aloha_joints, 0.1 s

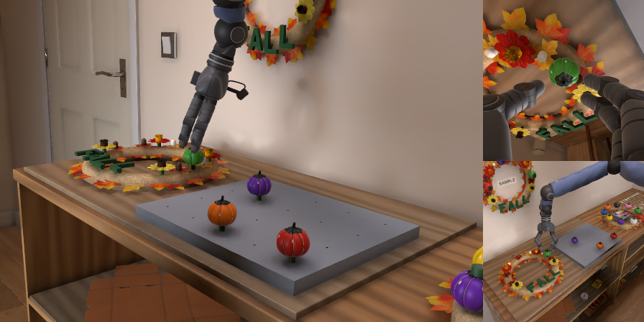R joints 98 30 -113 84 -62 25 -57, 847 -110 123, -14 29 -95, -91 -41 0, 53, tips 0 -38 177, 15 37 179, -15 37 178. Torso joints 748. Camera -162 -802 372, 85 47 -24, 49 -87 3
[1.716, 0.517, -1.969, 1.463, -1.085, 0.437, -0.995, 0.35, 0.000, -0.038, 0.177, 0.015, 0.037, 0.179, -0.015, 0.037, 0.178, 0.748]

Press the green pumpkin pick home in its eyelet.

[1.716, 0.515, -1.969, 1.459, -1.087, 0.440, -0.997, 0.35, 0.000, -0.038, 0.177, 0.015, 0.037, 0.179, -0.015, 0.037, 0.178, 0.748]
